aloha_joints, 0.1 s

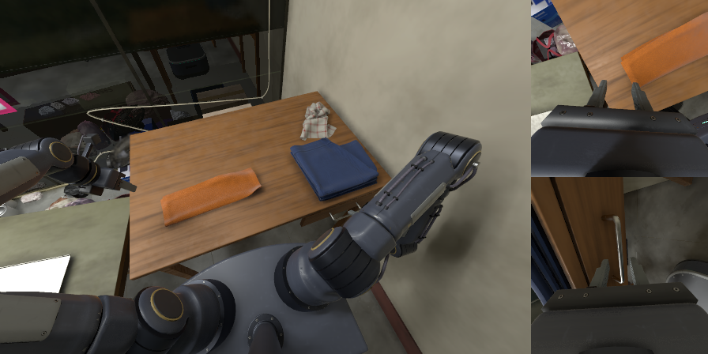R joints 63 55 -32 119 104 69 -97, 217 -463 712, 71 4 -71, -71 -4 -71, 37. L joints 28 13 18 106 -20 47 -28, 452 307 982, 23 -11 -97, -45 -90 0, 45. Torso joints 505. Base. Head -17 57. Camera 38 -21 1505, 51 -16 -84, -30 -96 0
[0.490, 0.232, 0.319, 1.853, -0.347, 0.818, -0.486, 0.41, 1.104, 0.954, -0.561, 2.084, 1.808, 1.198, -1.686, 0.34, 0.505, 0.000, 0.000, 0.000, -0.300, 1.001]

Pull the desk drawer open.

[0.490, 0.232, 0.319, 1.853, -0.347, 0.818, -0.485, 0.41, 1.091, 0.985, -0.537, 2.058, 1.845, 1.181, -1.686, 0.33, 0.505, 0.000, 0.000, 0.000, -0.300, 1.001]
